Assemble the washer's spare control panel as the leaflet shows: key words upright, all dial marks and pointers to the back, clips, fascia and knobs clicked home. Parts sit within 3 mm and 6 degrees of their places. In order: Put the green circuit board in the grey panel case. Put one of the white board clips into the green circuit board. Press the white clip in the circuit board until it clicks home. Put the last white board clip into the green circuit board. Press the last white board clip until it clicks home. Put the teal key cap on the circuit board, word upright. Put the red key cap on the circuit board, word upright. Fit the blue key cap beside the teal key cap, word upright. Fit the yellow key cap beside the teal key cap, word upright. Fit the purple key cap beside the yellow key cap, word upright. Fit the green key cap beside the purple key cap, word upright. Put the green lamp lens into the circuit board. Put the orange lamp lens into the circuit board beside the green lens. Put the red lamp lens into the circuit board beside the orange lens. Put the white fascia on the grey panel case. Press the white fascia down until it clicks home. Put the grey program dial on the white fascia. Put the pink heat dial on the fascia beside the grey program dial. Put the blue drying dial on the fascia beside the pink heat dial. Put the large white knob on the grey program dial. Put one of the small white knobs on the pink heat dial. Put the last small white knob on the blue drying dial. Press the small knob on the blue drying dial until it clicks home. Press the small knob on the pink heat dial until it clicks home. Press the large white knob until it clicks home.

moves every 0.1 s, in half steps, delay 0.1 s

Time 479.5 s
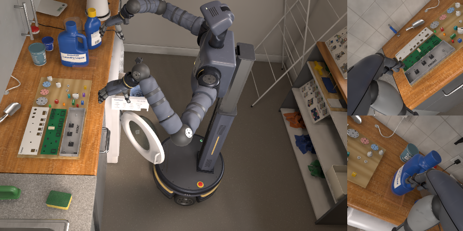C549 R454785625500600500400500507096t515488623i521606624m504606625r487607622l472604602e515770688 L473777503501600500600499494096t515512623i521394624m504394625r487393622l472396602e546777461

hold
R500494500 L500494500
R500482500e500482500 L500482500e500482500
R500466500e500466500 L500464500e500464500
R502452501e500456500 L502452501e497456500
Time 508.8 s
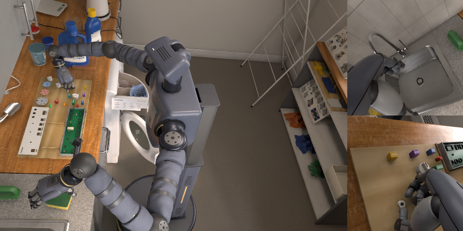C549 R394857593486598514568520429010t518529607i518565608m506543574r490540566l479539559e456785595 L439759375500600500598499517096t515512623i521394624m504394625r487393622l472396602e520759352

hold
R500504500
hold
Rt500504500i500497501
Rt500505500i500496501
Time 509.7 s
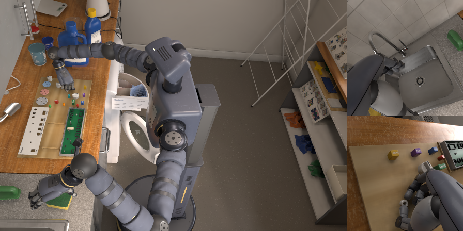C549 R395857592486598515568520430005t518532606i518560608m506543574r490540566l479539559e456785594 L439759375500600500598500517096t515512623i521394624m504394625r487393622l472396602e520759352

Rt500504498i500497498l501500497
Rm500500497r500500497
Ri500497500m500500497r500500497l501501498
Rm500500497r500500497l500500498
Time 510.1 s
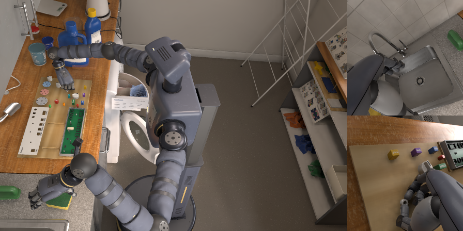C549 R395857592486598515568520430002t518535605i518560607m506544570r490540562l479540556e456785594 L439759375500600500598500517096t515512623i521394624m504394625r487393622l472396602e520759352

Rm500500497r500500497l500500498
R498500503t500502499m500500497l500500498
R498498503t500503499i500497499m500500497r500501498l500501498
R500494503i501496499
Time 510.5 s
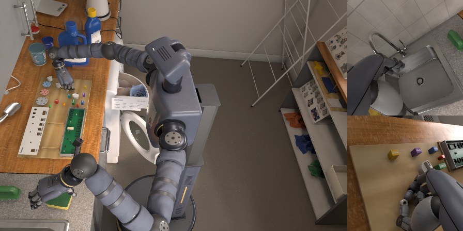C549 R394857592486598515568521430002t517534606i518559607m506544566r490540559l479540553e456785594 L439759375500600500598499517096t515512623i521394624m504394625r487393622l472396602e520759352

R502492501m500501498l500501499
Rr499501499
Rt501504499
Rr500501499
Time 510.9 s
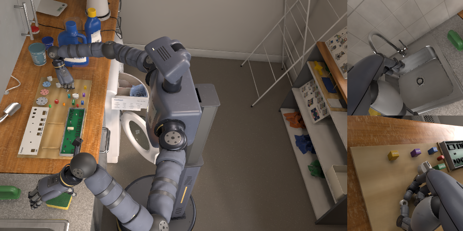C549 R395856592486598515568521430003t517534606i519559608m506545564r490541558l478541553e456784595 L439759375500600500598500517096t515512623i521394624m504394625r487393622l472396602e520759352

hold
R500496500
R500476500
R500456497500498500500e506478515
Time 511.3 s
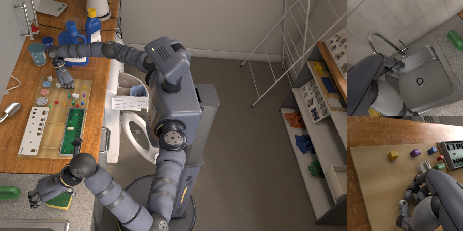C549 R394853592486598515568521430002t517534606i519559608m506545564r490542558l478541553e456784596 L439759375501600500598499517096t515512623i521394624m504394625r487393622l472396602e520759352

R503446482500492500500e505472519
R508448460498486499500
R513462437498478496500
R514476417498472496500
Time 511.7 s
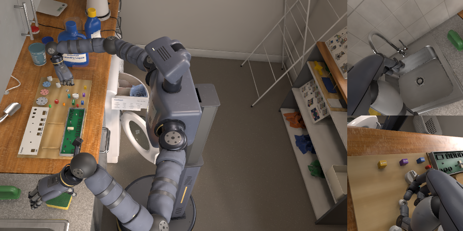C549 R396843582485598513577520439002t517534606i519559608m506545564r490542558l478541553e457779599 L439759375500600500598500517096t515512623i521394624m504394625r487393622l472396602e520759352

R515488405498468496500
R517494399498466496500
R519498396498464496500
R519498393497462498500e472506464
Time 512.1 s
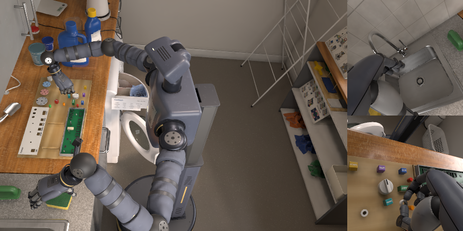C549 R399842563485598508589517458002t517534606i519559608m506545564r490542558l478541553e454781594 L439759375501600500598499517096t515512623i521394624m504394625r487393622l472396602e520759352

R519500391497462498500
R519500391498462499500
R519500391498462499500
R519500393498464499500
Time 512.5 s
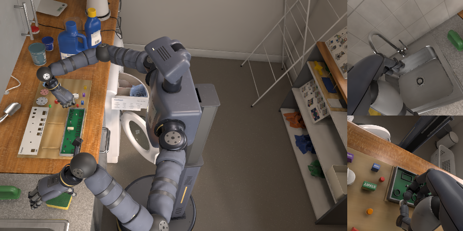C549 R404842539484599503598516485002t517534606i519559608m506545564r490542558l478541553e447783583 L439759375500600500598499517096t515512623i521394624m504394625r487393622l472396602e520759352

R519500393497464500500e469504436
R519500393497462500500e464488429
R517498392499462502500e467486424
R517500392499462502500e474494419
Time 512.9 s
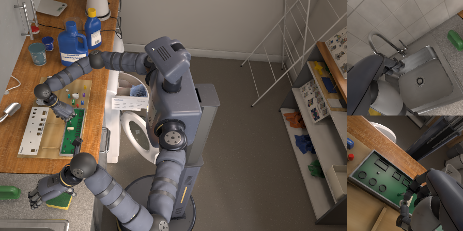C549 R408842512484599497597517517002t517534606i519559608m506545564r490542558l478541553e440783568 L439759375500600500598499517096t515512623i521394624m504394625r487393622l472396602e520759352

R519502393498462503500e476490416
R518502398498464503500e481484417
R518504405498468503500e486488416
R516512414498470503500
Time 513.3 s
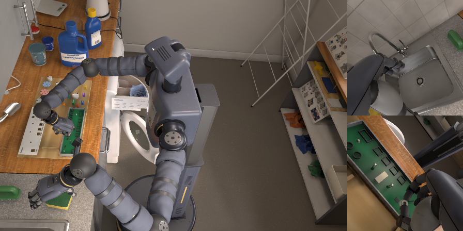C549 R412843490483598491589519541002t517534606i519559608m506545564r490542558l478541553e436780549 L439759375501600500598499517096t515512623i521394624m504394625r487393622l472396602e520759352

R513522427498474503500
R511530440500478503500
R507534462500488503500
R504536485499496502500
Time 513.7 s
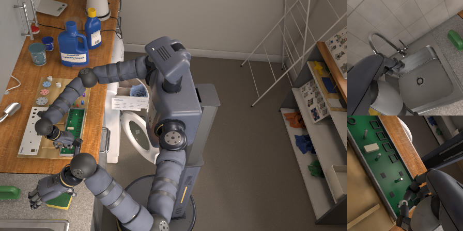C549 R414849479483598489583520552002t517534606i519559608m506545564r490542558l478541553e437783536 L439759375501600500598499517096t515512623i521394624m504394625r487393622l472396602e520759352

R501524498
hold
hold
hold
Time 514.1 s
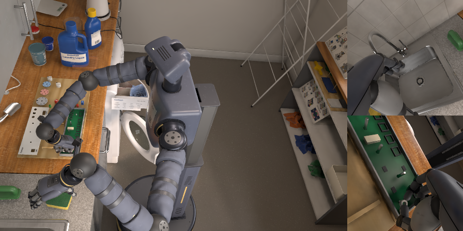C549 R414852479483598488583521553002t517534606i519559608m506545564r490542558l478541553e438784535 L439759375500600500598499517096t515512623i521394624m504394625r487393622l472396602e520759352

R502502501499500502500
R500504503
R500506503499500502500
R500506503
